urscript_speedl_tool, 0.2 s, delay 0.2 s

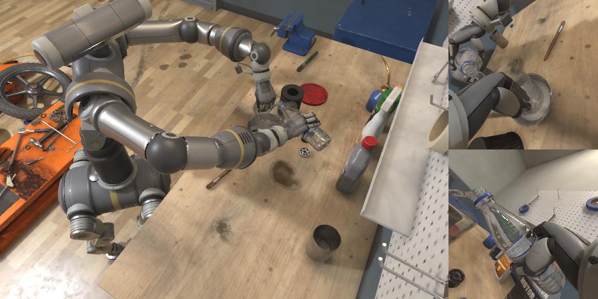R 267 748 651, 69 64 33, 54 -76 36, 50, tips 13 12 104, 17 80 107, 4 70 105, -11 72 103, -23 75 92. L 133 816 801, -4 99 11, -30 -12 95, 0, tips 13 -32 104, 17 -47 105, 3 -42 105, -10 -40 102, -23 -40 91. Camera 919, 0 80 60, 100 0 0

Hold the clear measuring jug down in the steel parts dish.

speedl(in_tool([-0.003, 0.002, -0.002, -0.01, -0.02, -0.02]), a=5) # right
rq_move(143) # right
set_thumb([0.000, 0.000, 0.000]) # right
set_index([0.000, 0.000, 0.000]) # right
set_middle([0.000, 0.000, 0.000]) # right
set_ring([0.000, 0.000, 0.000]) # right
set_little([0.000, 0.000, 0.000]) # right
speedl(in_tool([0.000, 0.000, 0.000, 0.00, 0.00, 0.00]), a=5) # left
rq_move(254) # left
set_thumb([0.000, 0.000, 0.000]) # left
set_index([0.000, 0.000, 0.000]) # left
set_middle([0.000, 0.000, 0.000]) # left
set_ring([0.000, 0.000, 0.000]) # left
set_little([0.000, 0.000, 0.000]) # left
